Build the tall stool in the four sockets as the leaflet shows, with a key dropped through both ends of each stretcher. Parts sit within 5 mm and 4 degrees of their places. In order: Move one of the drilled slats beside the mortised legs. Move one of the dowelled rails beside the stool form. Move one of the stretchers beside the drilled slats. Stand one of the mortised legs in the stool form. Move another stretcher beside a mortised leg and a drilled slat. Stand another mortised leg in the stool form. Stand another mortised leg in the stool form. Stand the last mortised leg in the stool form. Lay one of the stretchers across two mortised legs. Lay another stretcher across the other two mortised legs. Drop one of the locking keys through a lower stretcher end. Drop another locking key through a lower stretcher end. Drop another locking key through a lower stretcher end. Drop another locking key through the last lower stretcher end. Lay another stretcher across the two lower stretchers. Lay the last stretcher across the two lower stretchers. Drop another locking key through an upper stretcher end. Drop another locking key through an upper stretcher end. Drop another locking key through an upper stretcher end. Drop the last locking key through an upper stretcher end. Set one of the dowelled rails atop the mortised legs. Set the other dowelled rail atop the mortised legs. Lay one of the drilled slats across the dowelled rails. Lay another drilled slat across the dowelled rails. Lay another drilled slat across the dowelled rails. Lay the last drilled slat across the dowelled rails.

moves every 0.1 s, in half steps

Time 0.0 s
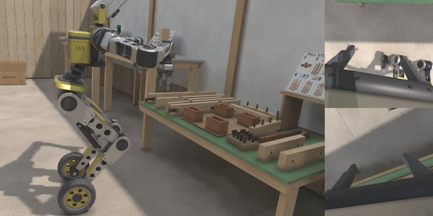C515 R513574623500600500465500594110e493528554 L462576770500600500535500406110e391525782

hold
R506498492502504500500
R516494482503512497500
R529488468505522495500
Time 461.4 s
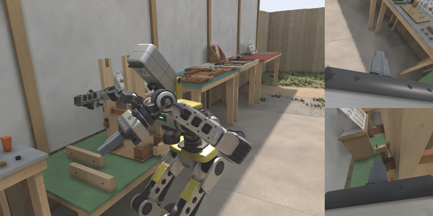C516 R379620708552537577583500444000e418586645 L457571400421553469462496592000e555588432

R500512522
R514512527
R518510525
R515508519
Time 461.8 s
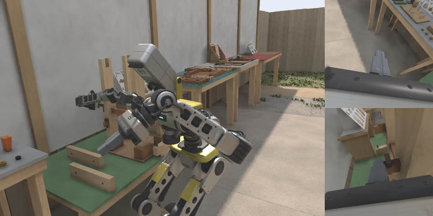C516 R380622713552537577583500444000e417588644 L457571400421553469462496592000e555588432

R513504506
R515502494
R518502489
R518502487
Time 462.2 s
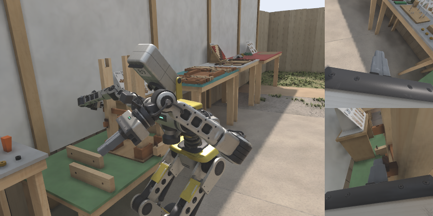C516 R384623713551537578583500445000e420583646 L457571400421553469462496592000e555588432

R516502489
R516502491
R512502492
R509502493
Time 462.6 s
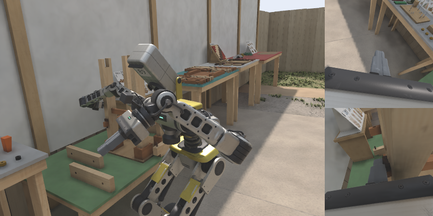C516 R387623711551537578583500445000e423579648 L457571400421553469462496592000e555588432

hold
R502502498
hold
hold
R493502505
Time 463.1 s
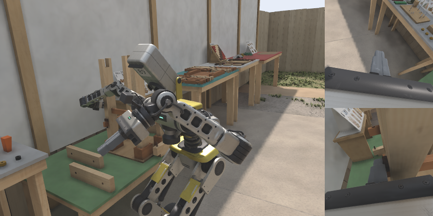C516 R388623711551537577583500445000e424578648 L457571400421553469462496592000e555588432

R485500506
R477494492
R472486473
R470480464
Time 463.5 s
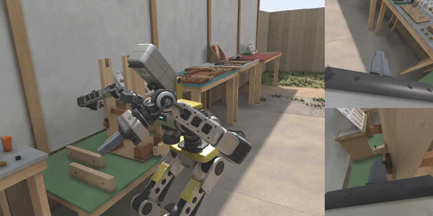C516 R383622709552537577583500445000e421581646 L457571400421553469462496592000e555588432

R472482465
R481490479
R495496493
hold
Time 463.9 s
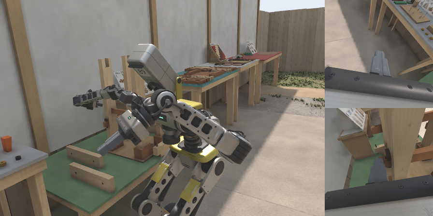C516 R379619704552537577583500445000e420583645 L457571400421553469462496592000e555588432

R500500500
R496502497500498500500
R485508491498492498500
R469516480497484495500
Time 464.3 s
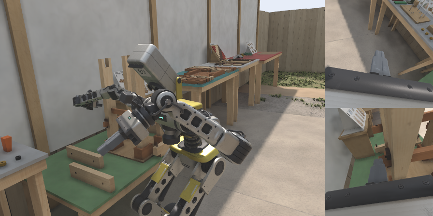C516 R378620703550537578585499447000e420583645 L457571400421553469462496592000e555588432

R453526468493474495500
R443532456489468492500
R440536447489466492500
R439542441489466492522
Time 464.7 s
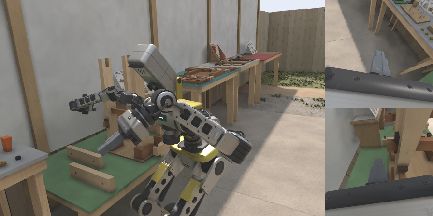C516 R367626694534540585594491466000e418586644 L457571400421553469462496592000e555588432

R444544438487466494500
R447548432487466494500
R452550425487466494500
R453554419485466495500
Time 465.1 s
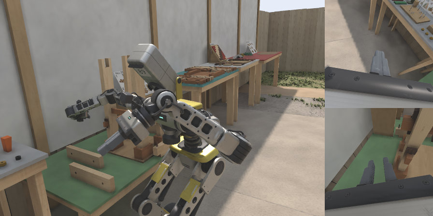C516 R355637679514547587598484492022e416590643 L457571400421553469462496592000e555588432

R458556416485466495500
R462558412485466495500
R467558409485468495500
R471558408484470497500
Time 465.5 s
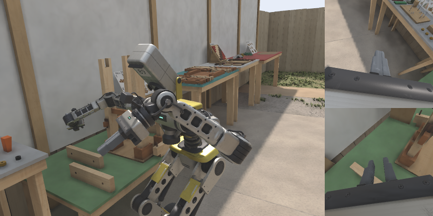C516 R347649660495557582596482519022e413595641 L457571400421553469462496592000e555588432

R475560407484470497500
R480558405484470497500
R484556402484472497500
R489554401484472497500
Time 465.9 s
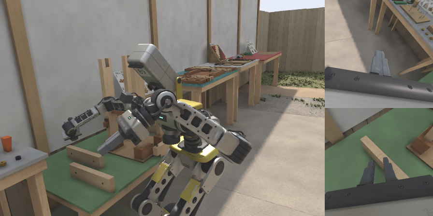C516 R343661639479566572589483541022e411601637 L457571400421553469462496592000e555588432

R493552399484472497500
R495550400482472499500e489522482
R499548396482474499500e489522480
R504544395482474499500
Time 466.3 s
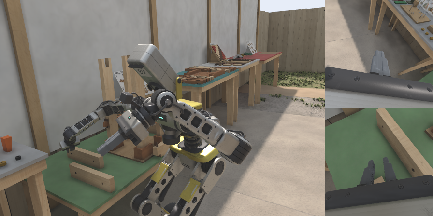C516 R342672617467574558579488560022e409607633 L457571400421553469462496592000e555588432

R508542394482474497500
R510538394482474499500
R512534393482474499500
R517530391482474499500
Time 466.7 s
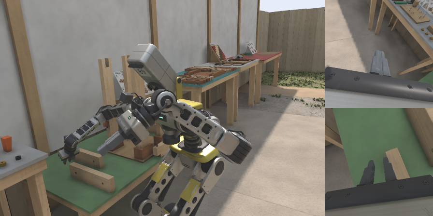C516 R344680594458581540565496576022e407613628 L457571400421553469462496592000e555588432

R521524390480474499500
R525520391480474499500
R529516391480476499500
R533512390480476499500
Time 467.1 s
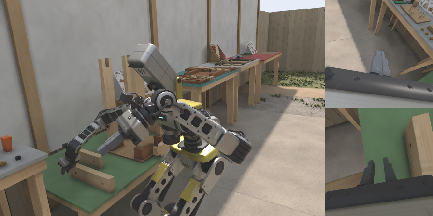C516 R349685571453586520550507586022e406619622 L457571400421553469462496592000e555588432

R535504390480476501500
R537500391480476501500
R541496393478476500500
R544492396478476498500
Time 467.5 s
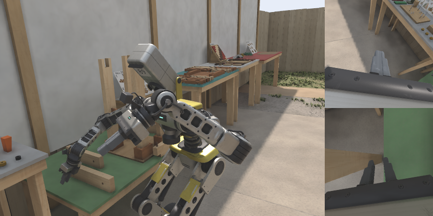C516 R356685550452588501536519591022e405625616 L457571400421553469462496592000e555588432

R548488397478478498500
R550484397478478500500
R554478400478478500500
R555474402478478500500
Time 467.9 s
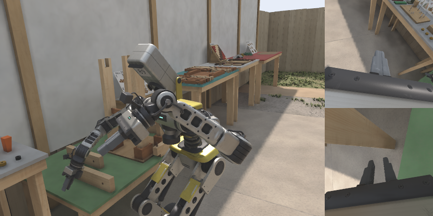C516 R368681525454586476519536591022e405629609 L457571400421553469462496592000e555588432

R557472404478478500500
R559470407478478500500
R562466409478478500500
R566462412476478500500
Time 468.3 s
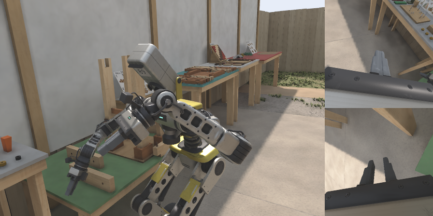C516 R381675505460580455504551586022e406633602 L457571400421553469462496592000e555588432

R567460416476478500500
R569458416476478500500
R571456419474480500500
R574454423474480500500
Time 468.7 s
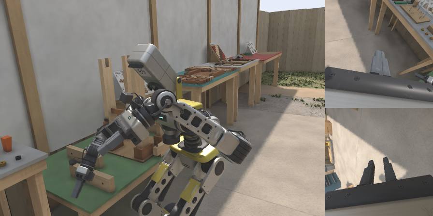C516 R396666487469569435491566575022e407637593 L457571400421553469462496592000e555588432

R577454428474478500500
R579452430472478499500
R582448435472480499500
R585446440470480499500
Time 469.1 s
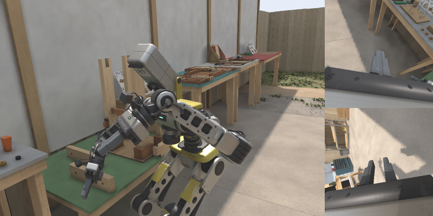C516 R413655472480555419481579558022e410641585 L457571400421553469462496592000e555588432

R586446446470478499500
R585446452470478499500
R586444458467480501500
R587444464467480501500
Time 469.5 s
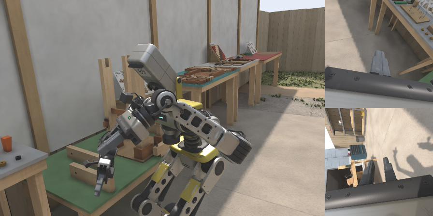C516 R432643461494534406474590535022e415645578 L457571400421553469462496592000e555588432

R586444472468480499500
R581446477470482499500
R567454487474484498500
R548466494480488499500
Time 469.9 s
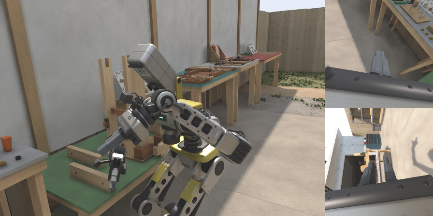C516 R449632456507513401472595511022e421649574 L457571400421553469462496592000e555588432

R525482498488494500500
hold
R500500500
hold
R500500500 L500498500
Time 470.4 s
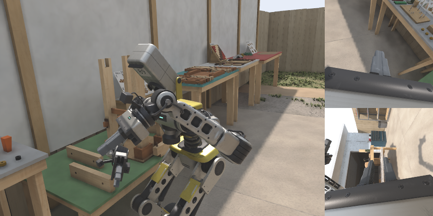C516 R452630456510508401472596505022e422651573 L457571400421553469462496592000e555588432

R500490500e500490500 L500490500e500490500
R500474500e500474500 L500474500e502474500
R500458500e500460498 L500458500e500460500
R500450500e498454498 L500450500e496454499
